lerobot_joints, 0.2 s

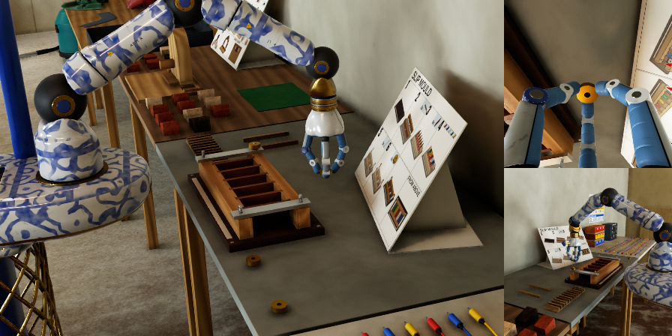R joints -11 54 -23 73 21 58 27, 634 -24 930, 0 0 -100, 75 -67 0, 23, tips 0 -20 146, 17 9 146, -16 9 145. Torso joints 594. Base. Camera 257 -1726 1638, 11 92 -37, 99 -15 -7
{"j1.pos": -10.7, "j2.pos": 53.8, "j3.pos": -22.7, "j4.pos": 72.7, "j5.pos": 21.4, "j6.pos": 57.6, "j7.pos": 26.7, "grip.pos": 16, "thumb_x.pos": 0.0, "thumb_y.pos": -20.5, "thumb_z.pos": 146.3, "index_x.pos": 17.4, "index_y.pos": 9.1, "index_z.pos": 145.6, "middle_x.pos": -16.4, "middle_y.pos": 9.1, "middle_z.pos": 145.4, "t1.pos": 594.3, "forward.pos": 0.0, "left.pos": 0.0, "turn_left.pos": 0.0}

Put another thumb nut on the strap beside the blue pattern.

{"j1.pos": -5.4, "j2.pos": 49.9, "j3.pos": -17.4, "j4.pos": 76.5, "j5.pos": 15.5, "j6.pos": 56.4, "j7.pos": 2.2, "grip.pos": 6, "thumb_x.pos": 0.0, "thumb_y.pos": -8.9, "thumb_z.pos": 140.9, "index_x.pos": 7.4, "index_y.pos": 0.2, "index_z.pos": 139.6, "middle_x.pos": -6.4, "middle_y.pos": 0.1, "middle_z.pos": 139.4, "t1.pos": 594.3, "forward.pos": -0.2, "left.pos": -0.3, "turn_left.pos": 0.0}
